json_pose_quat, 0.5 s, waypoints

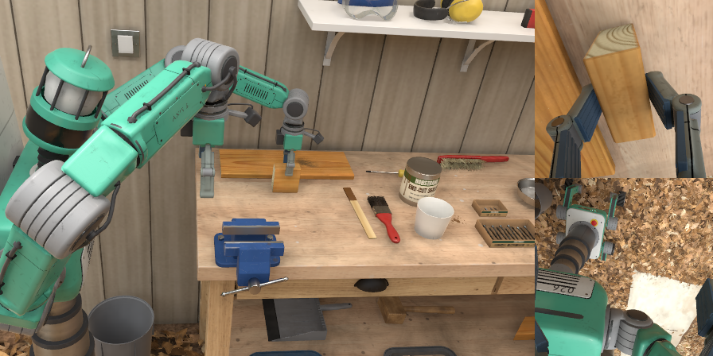R 355 -186 413, 0 0 -100, 0 -100 0, 116. L 632 388 81, 0 0 -100, -1 -100 0, 38. Base. Camera 314 -1051 964, 15 83 -53, 99 -12 9
{"right": {"position": [0.355, -0.186, 0.413], "rotation": [0.000, 1.000, 0.000, -0.001], "gripper": 0.116}, "left": {"position": [0.632, 0.388, 0.081], "rotation": [0.001, 1.000, -0.006, 0.000], "gripper": 0.038}, "base": [0.000, 0.000, 0.000]}

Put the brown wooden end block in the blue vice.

{"left": {"position": [0.632, 0.388, 0.091], "rotation": [0.000, 1.000, -0.007, 0.001], "gripper": 0.000}}
